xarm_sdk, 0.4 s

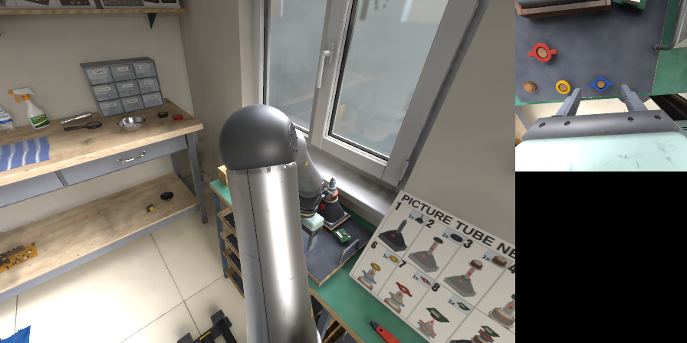R 316 -315 71, 0 0 -100, -100 0 0, 74. Camera 3 97 681, 65 -50 -57, -61 -80 0
arm.set_servo_cartesian([315.6, -314.7, 71.4, 179.9, 0.0, -89.9])
arm.set_gripper_position(576)

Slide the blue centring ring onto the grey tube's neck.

arm.set_servo_cartesian([316.2, -313.8, 50.8, 179.9, 0.1, -89.9])
